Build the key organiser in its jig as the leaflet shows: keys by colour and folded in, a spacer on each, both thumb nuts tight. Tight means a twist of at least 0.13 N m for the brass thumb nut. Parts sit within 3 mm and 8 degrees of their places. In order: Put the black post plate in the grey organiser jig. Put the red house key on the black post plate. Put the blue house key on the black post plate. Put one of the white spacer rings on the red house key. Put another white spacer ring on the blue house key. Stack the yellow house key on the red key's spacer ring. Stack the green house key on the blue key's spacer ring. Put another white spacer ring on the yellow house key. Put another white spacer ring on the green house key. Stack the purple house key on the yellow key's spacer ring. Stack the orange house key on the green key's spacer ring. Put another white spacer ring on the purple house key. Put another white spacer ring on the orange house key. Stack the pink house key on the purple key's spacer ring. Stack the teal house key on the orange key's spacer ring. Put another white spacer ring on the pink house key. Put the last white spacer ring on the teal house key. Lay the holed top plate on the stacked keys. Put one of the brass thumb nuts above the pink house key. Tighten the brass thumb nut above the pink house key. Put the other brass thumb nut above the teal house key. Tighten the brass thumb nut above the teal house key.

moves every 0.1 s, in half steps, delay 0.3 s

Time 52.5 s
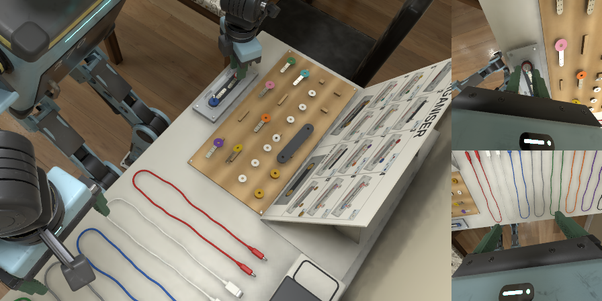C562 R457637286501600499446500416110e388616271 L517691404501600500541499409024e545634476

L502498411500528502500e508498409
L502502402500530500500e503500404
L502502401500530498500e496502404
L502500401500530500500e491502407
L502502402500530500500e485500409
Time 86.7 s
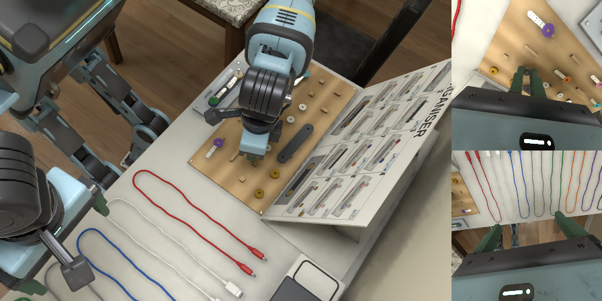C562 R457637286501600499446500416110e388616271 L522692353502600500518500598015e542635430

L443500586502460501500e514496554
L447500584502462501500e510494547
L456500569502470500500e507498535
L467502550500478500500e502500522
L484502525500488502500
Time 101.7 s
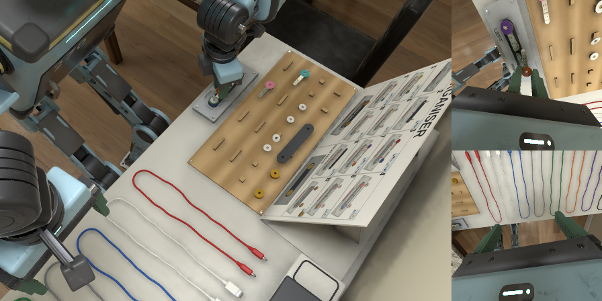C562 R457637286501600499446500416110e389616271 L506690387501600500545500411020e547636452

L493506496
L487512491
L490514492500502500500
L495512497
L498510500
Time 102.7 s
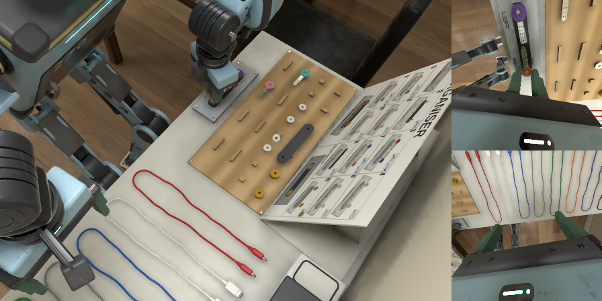C562 R457637286501600499446500416110e389616271 L503695386501600500552500415020e546639449

hold
hold
hold
L500500500500500500510
L500500500500500500509
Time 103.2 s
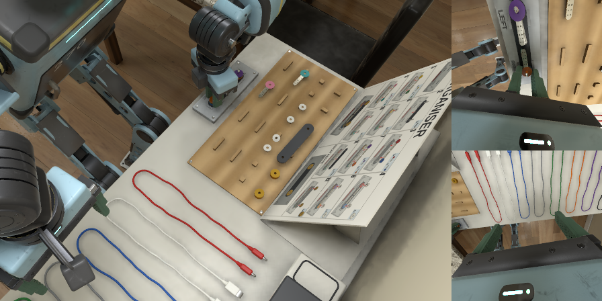C562 R457637286501600499446500416110e389616271 L503698386501600500552500415020e546641449

hold
hold
hold
hold
hold
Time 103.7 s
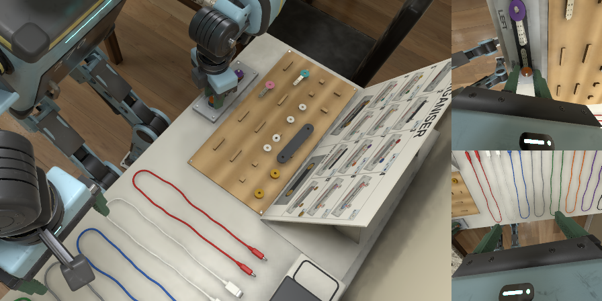C562 R457637286501600499446500416110e389616271 L503698386501600500552500415029e546641449

L500498500
L500482500
L500456500
L513450501500510500496e502466510
L531466498500526500500e502474518
L553484497500546500500e503488528
L573496496500566500500e503496534
L585500495500576500500e503500536
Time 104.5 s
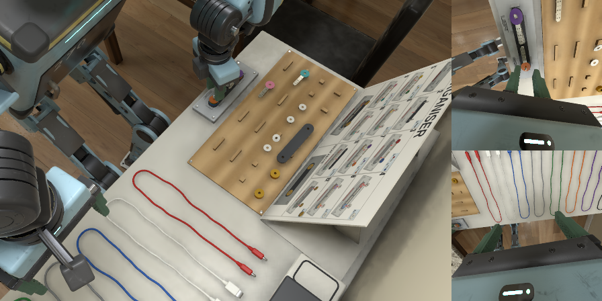C562 R457637286501600499446500416110e388616271 L506689386501600500544500410025e547635451

L588500496500580500500e502500531
L590500496500582500500e500500525
L590500496498582499500e499498519
L587506494500582498500
L588518496500582498500
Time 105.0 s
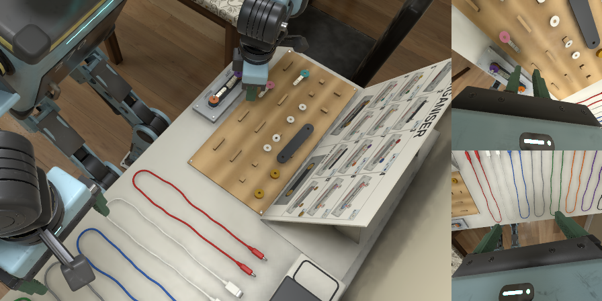C562 R457637286501600499446500416110e389616271 L529689385500600501476501403025e547635459

L583528495500578498500
L569532497500562498500
L548526496500544500500
L524514498500524500500
hold
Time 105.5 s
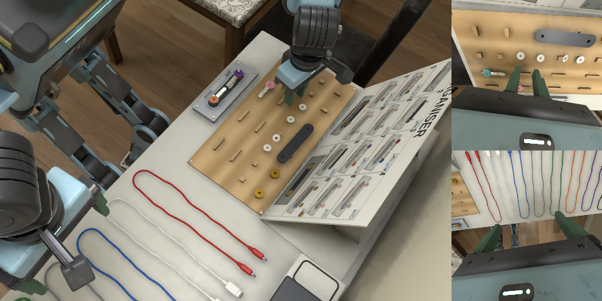C562 R457637286501600499446500416110e388616271 L551694384501600501419501442025e547638460

L500500500
hold
L500502500
L498510500
L498518500e500500500
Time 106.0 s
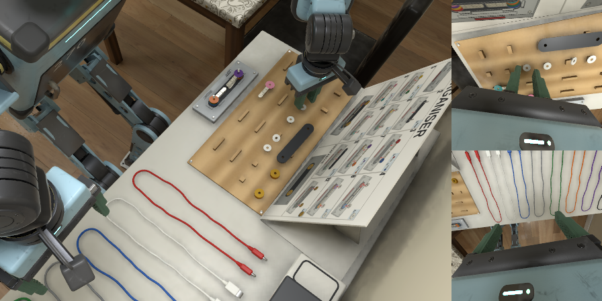C562 R457637286501600499446500416110e388616271 L554696383501600501413501451025e547638460

L498520500
L500516500
L500512500
L500508500
hold
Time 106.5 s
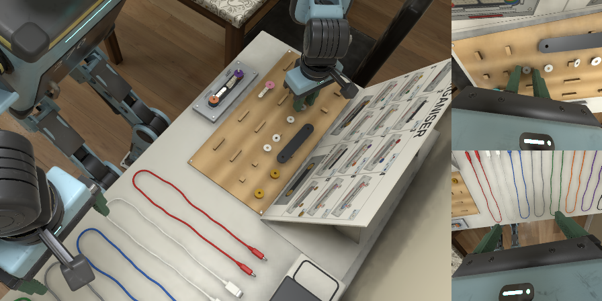C562 R457637286501600499446500416110e388616271 L554700383501600501413501450025e547639460

hold
L500500500500500500486
hold
hold
hold
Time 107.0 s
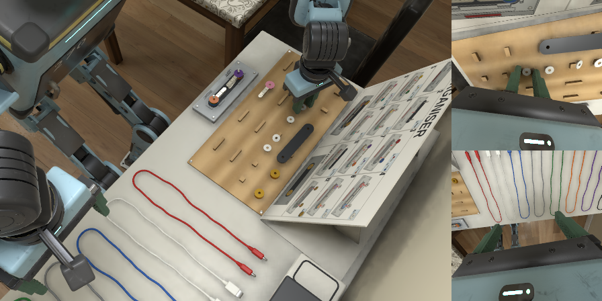C562 R457637286501600499446500416110e388616271 L554701383501600501413501450022e547640460

hold
L500500500500500500494
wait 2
L500488500
L497474503
L482460511500504500500
L466454519500510500500
L443462529500514500500
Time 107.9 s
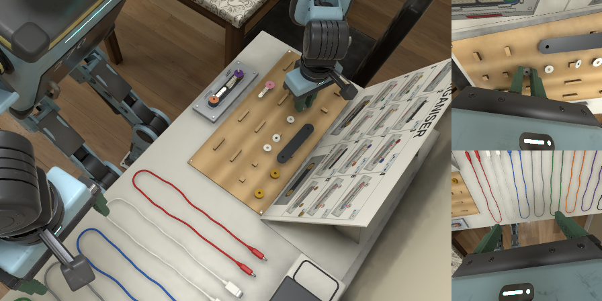C562 R457637286501600499446500416110e388616271 L554698384501600501413501450015e547639460

L425480539500518500500
L418492543500520500500e496492540
L416498544500518502500e496492532
L418500543500518502500e496496526
L420502543502518501500
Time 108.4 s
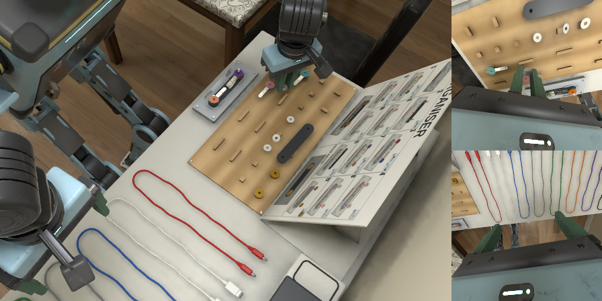C562 R457637286501600499446500416110e388616271 L538690392502600500407502463015e546635469

L435500535502516500500
L455500526500512500500
L476502512500506502500
hold
L498500500
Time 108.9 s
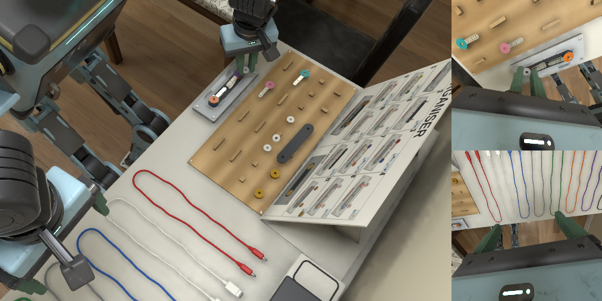C562 R457637286501600499446500416110e389617271 L519690402502600500403502477015e545635474

hold
hold
L499506504
L497514511
L496514509
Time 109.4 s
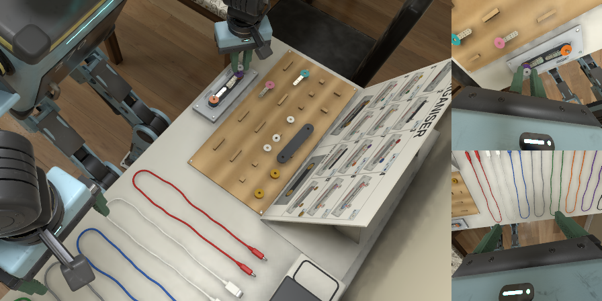C562 R457637286501600499446500416110e389617271 L518690403501600501402501478015e545635474

L499512504
L500510502
L500512500
L500514500
L500516500
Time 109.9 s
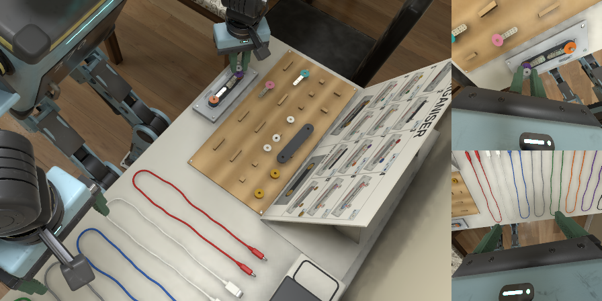C562 R457637286501600499446500416110e389617271 L517694405501600501402501478015e545637476

L500514500
L500510500
hold
hold
hold
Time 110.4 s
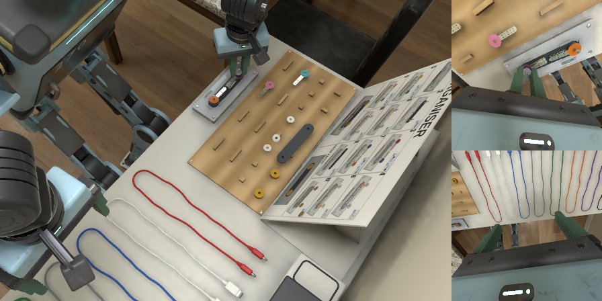C562 R457637286501600499446500416110e389617271 L517697405501600501402501478015e545639476

L500500500500500500510
L500500500500500500509
hold
hold
hold
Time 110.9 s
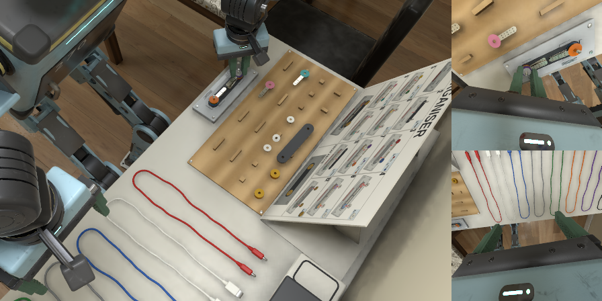C562 R457637286501600499446500416110e389617271 L517697405501600501402501478024e545639476

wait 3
L500482500
L500450500
L504444491500504500500e502466493
L510468473500508500500
L516490449500514500500
L523498428500522500500
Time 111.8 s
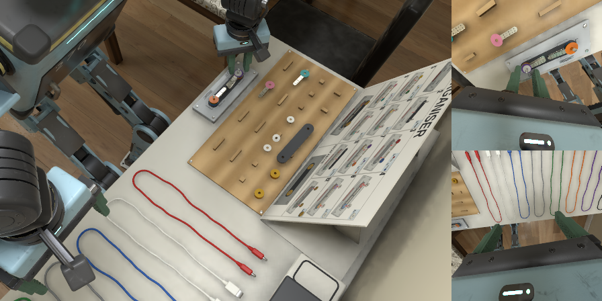C562 R457637286501600499446500416110e389617271 L517690404501600500402501478024e545635476

L528500415500524500500
L527500413500524500500
L527500413498526500500
L527500413498526500500e495496423
L529512412500526498500e491498424
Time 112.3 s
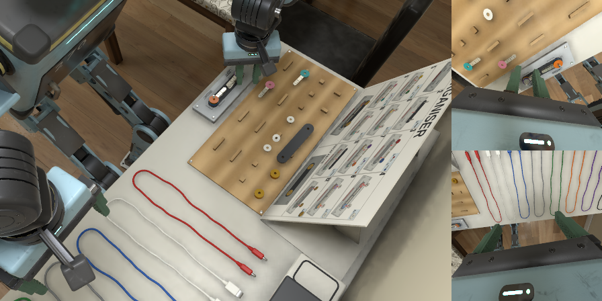C562 R457637286501600499446500416110e389617271 L522688389501600501400501493024e547634462

L527528413500526498500e487510423
L524538424498522500500
L520536441498518500500
L513524464498512499500
L504510484
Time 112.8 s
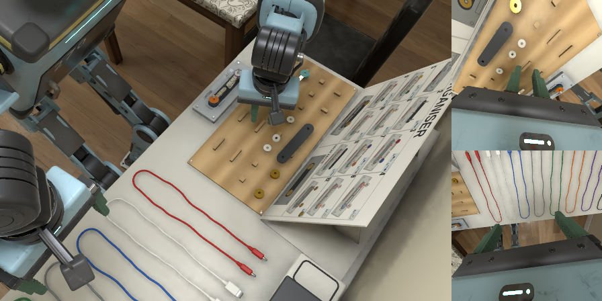C562 R457637286501600499445500416110e389616271 L530691363501600501402501520024e544637437

hold
L500500500
hold
L500506500
L500514500
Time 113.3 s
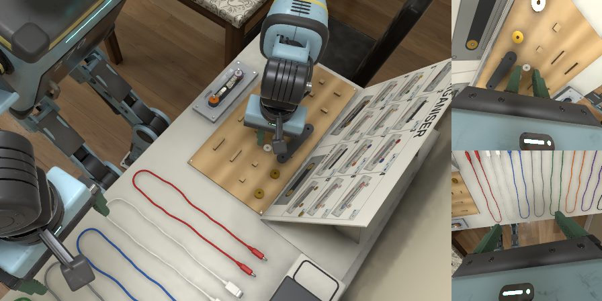C562 R457637286501600499446500416110e389616271 L533696357501600500404501527024e543638433

L500518500
L500518500
L500516500
L500510500
L500506500
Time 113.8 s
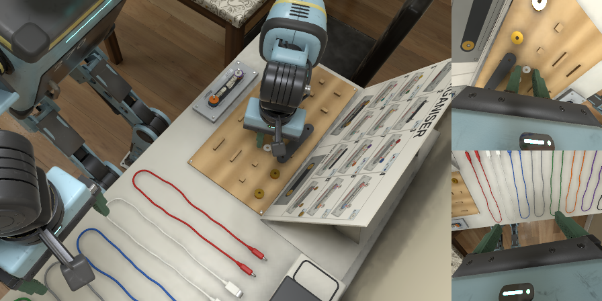C562 R457637286501600499446500416110e389616271 L533699357501600500404501527024e543640433

hold
L500500500502500500487
hold
L500500500500500500500
L500500500500500500494
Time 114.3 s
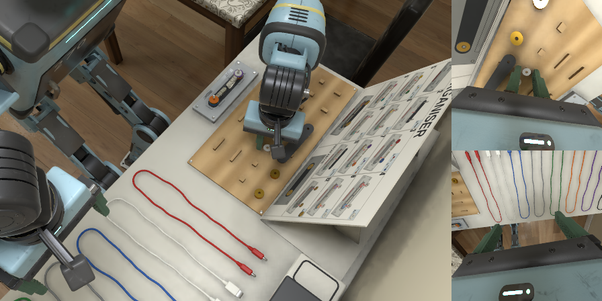C562 R457637286501600499446500416110e389616271 L533701357501600500404501527023e543641433

hold
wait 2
L500488500
L499476502
L485460514500502500500
L470452528500506500500e508470523
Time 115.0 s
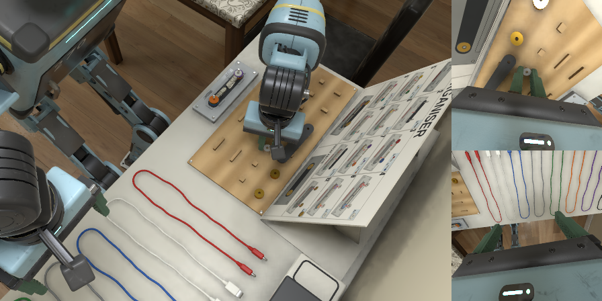C562 R457637286501600499446500416110e389616271 L533700357501600501404501527015e543641433

L454464545500510500500e510474532
L438482557500512500500
L431494563500512500500
L431498563500512502500
L431500563502512501500
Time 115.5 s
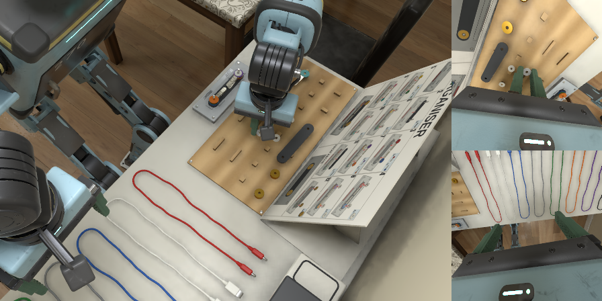C562 R457637286501600499446500416110e389616271 L526691362502600500405502531015e544635437

L433500560502512501500e503496522
L444500549500510502500
L459502535500508502500
L480502519
hold
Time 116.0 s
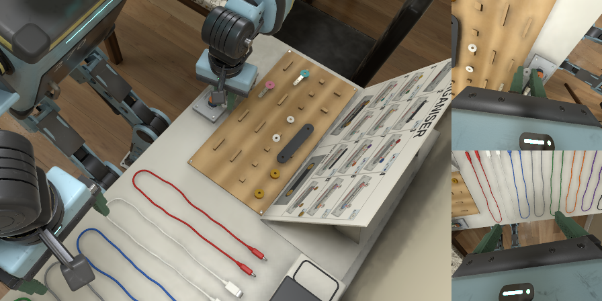C562 R457637286501600499446500416110e389616271 L506690381502600500409501542015e546635447

hold
hold
L501508506
L505514511
L504514509
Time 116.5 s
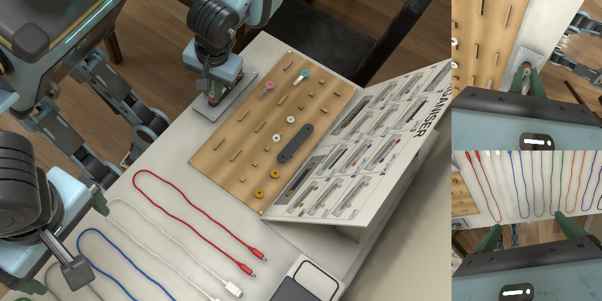C562 R457637286501600499446500416110e389616271 L503690384501600500410501544015e546635447

L503510503
L502510500
L500510500
L500514500
L500518500
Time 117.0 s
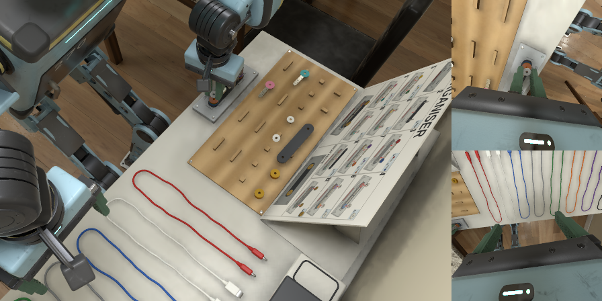C562 R457637286501600499446500416110e389616271 L503693386501600500410501545015e546637449

L500516500
L500508498
L500504498
L500502500
hold
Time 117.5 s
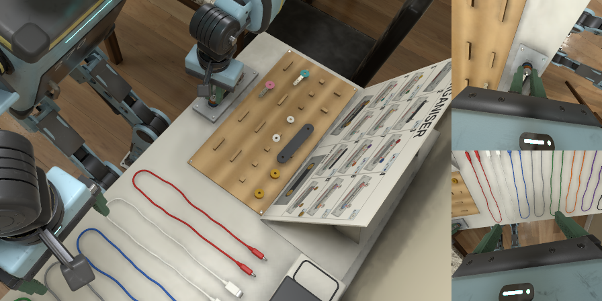C562 R457637286501600499446500416110e389616271 L503697386501600500410500544015e546640449

hold
hold
L500500500500500500510
L500500500500500500509
hold
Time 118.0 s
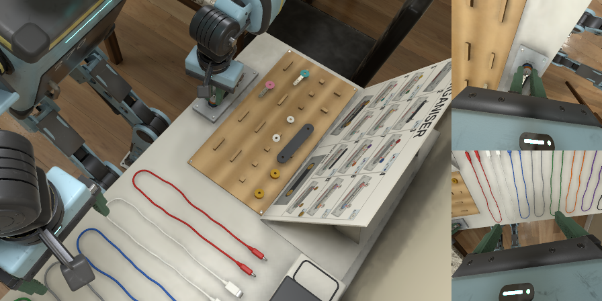C562 R457637286501600499446500416110e389616271 L503698386501600500410501545015e546640449

hold
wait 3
L500498500
L500496500
L500478500
L502458501500502500506
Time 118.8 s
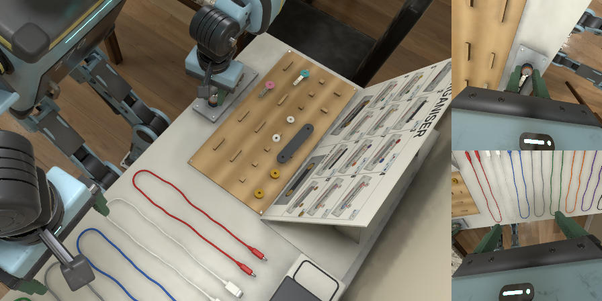C562 R457637286501600499446500416110e389616271 L503697386501600500410501545024e546640449

L518460508500504500500
L539474515500506500500
L566488525500510500500e503486561
L587498534500514498500e498490575
L596512538500514498500
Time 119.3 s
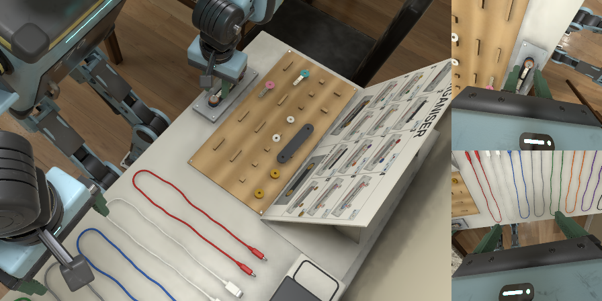C562 R457637286501600499446500416110e389616271 L507690387501600500412501547030e547636454

L599526539500514500500
L583534533500514500500
L562528524500510498500
L534518512
L511506503500502500500
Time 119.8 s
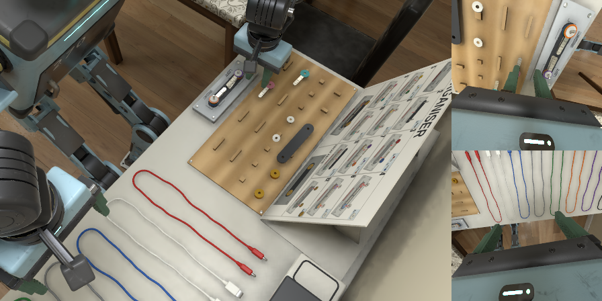C562 R457637286501600499446500416110e388616271 L532694397501600500419500558030e545637473

hold
hold
L498508500
L498516500501502498500
L500520500
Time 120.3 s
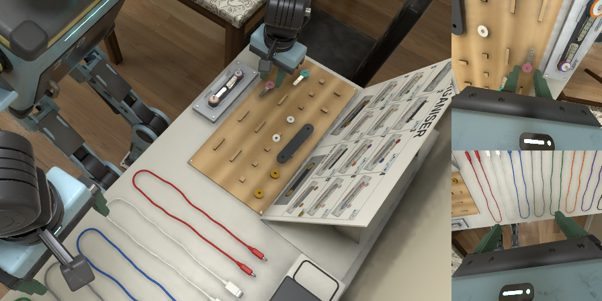C562 R457637286501600499446500416110e388616271 L536696399501600500420501560030e545638475

L500518500
L500512500
L500508500
hold
hold
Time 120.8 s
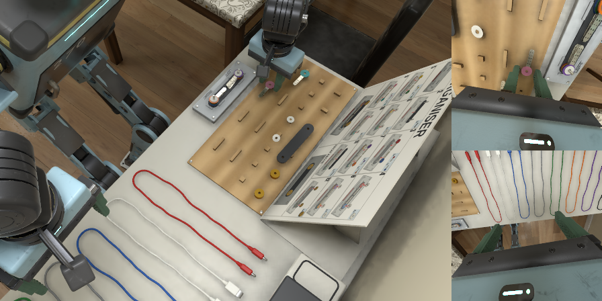C562 R457637286501600499446500416110e388616271 L536700399502600501421501561030e545640475

L500500500500500500486
hold
hold
L500500500500500500491
hold
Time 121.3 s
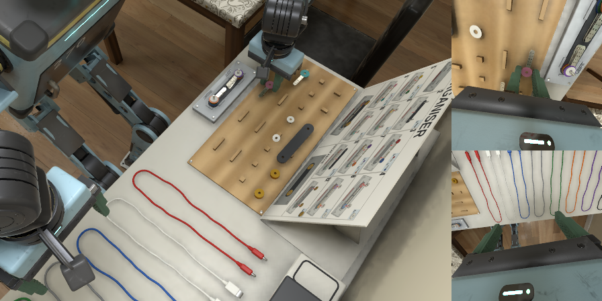C562 R457637286501600499446500416110e388616271 L536701399502600501421501561021e545640475

hold
L500488500
L496474501
L481460505
L461452508e502474501
L437464514500502502500e502476500
L420480518500502502500
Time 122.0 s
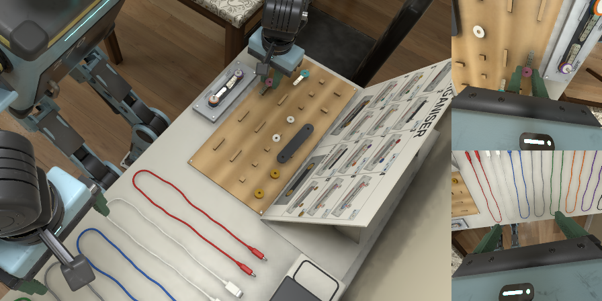C562 R457637286501600499446500416110e388616271 L534696399502600500421501561021e545638475

L430490516
L449498511
L475500506
L492500502
hold
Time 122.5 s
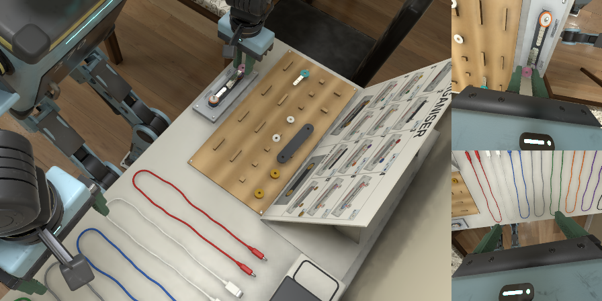C562 R457637286501600499446500416110e389617271 L517690403502600500421501561021e545635474

hold
L503508505
L507514511
L506514509
L503512503
L502510500
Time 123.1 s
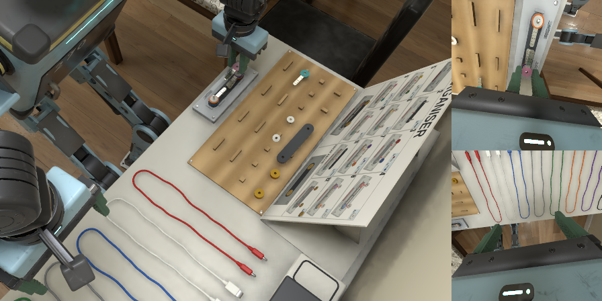C562 R457637286501600499446500416110e389617271 L517691404501600500421501561021e545636476

L502510500
L500514500
L500518500
L500514500
L500508500
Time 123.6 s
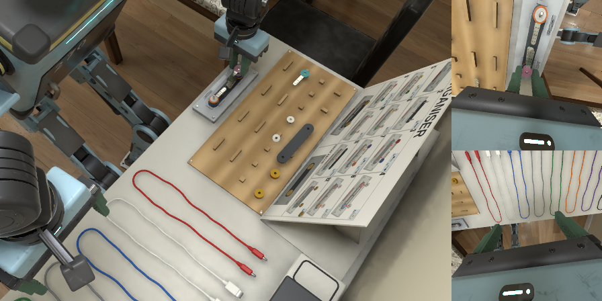C562 R457637286501600499446500416110e389617271 L518694405501600500421501562021e545638476

L500504500
hold
hold
hold
L500500500500500500510
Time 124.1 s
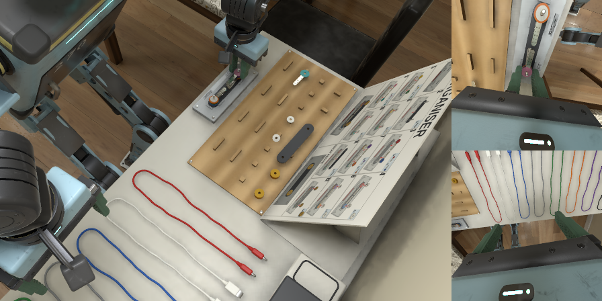C562 R457637286501600499446500416110e389617271 L517697405501600500421501562021e545639476

L500500500500500500508
hold
hold
hold
hold
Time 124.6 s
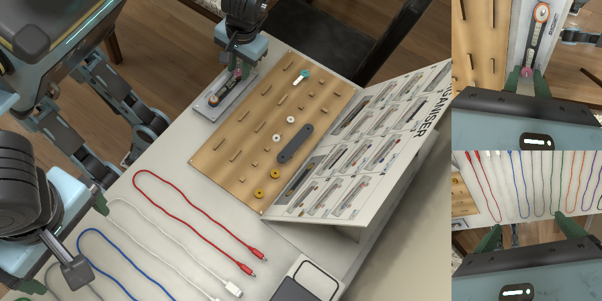C562 R457637286501600499446500416110e389617271 L517697405501600500421501562029e545639476

hold
L500498500
L500488500
L500474500
L511466501500498500500
L529468501500494500500
L552478503500490500500e494482518
L575490504500484500500
L588498505500480500500
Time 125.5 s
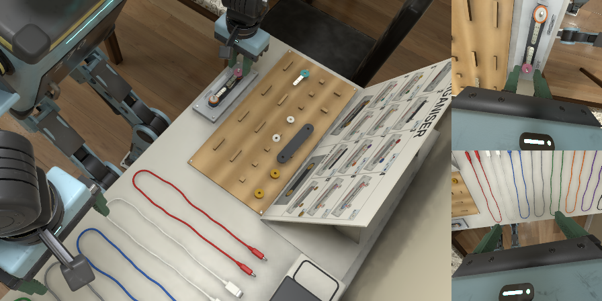C562 R457637286501600499446500416110e389617271 L519691405501600500420501561029e545636478

L592500506500480500500
L592508506500480500500
L592520506500480498500
L580528507500482498500e499504502
L563528505500486498500
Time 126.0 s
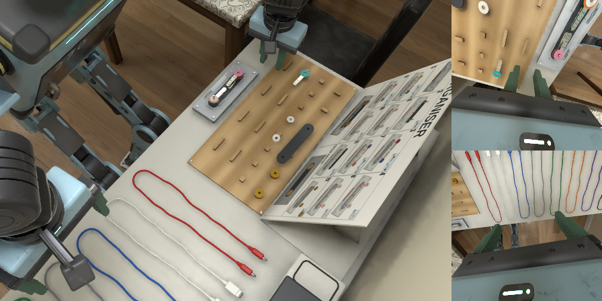C562 R457637286501600499446500416110e389617271 L541689406501600500412500547029e543635483

L540522502500490498500
hold
L502502500
hold
hold
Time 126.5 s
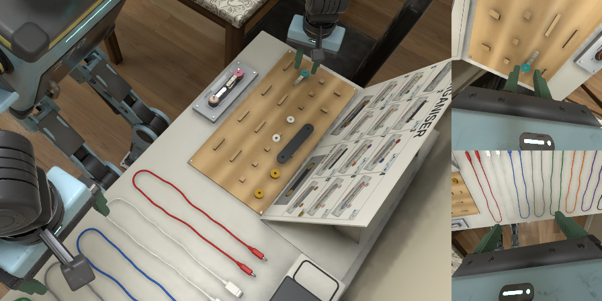C562 R457637286501600499446500416110e388616271 L558696407501600500406501535029e543637483

L500508500500502500500
L499516502
L499520502
L500518502
L500514500
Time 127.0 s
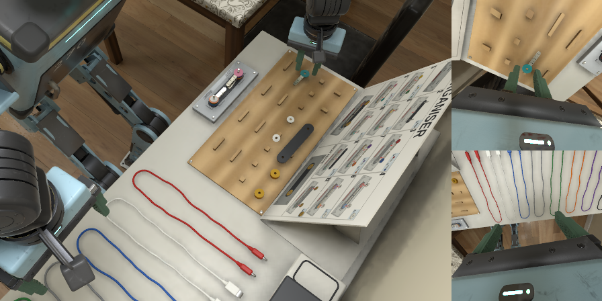C562 R457637286501600499445500416110e388616271 L558698407501600500407501536029e543638483

L500508500
hold
hold
L500500500500500500487
hold
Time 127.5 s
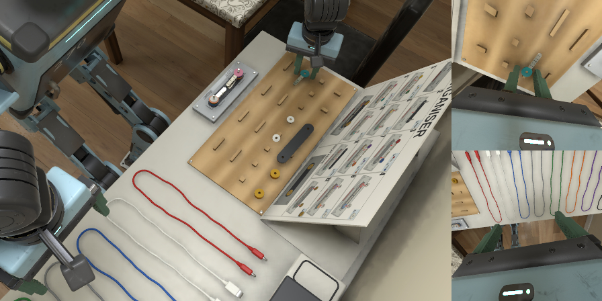C562 R457637286501600499446500416110e388616271 L558701407501600500407501536029e543639483

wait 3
L500500500500500500494
hold
hold
L500488500
L498474499500504500500
L486460495500522500500
L473454490500544500500
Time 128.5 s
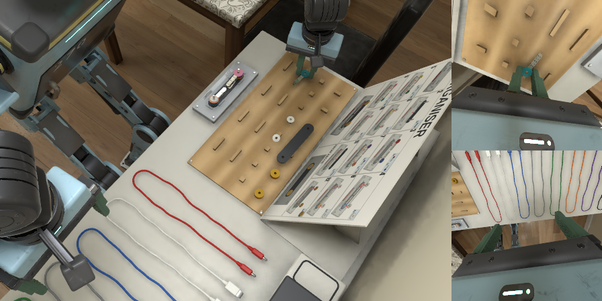C562 R457637286501600499446500416110e388616271 L558700407501600500407501536020e543639483

L457464484502570500500e504482491
L446482481502592500500e505488486
L441494478500600500500e505496480
L439498478500602502500e506498476
L439500478500602502500e506500476
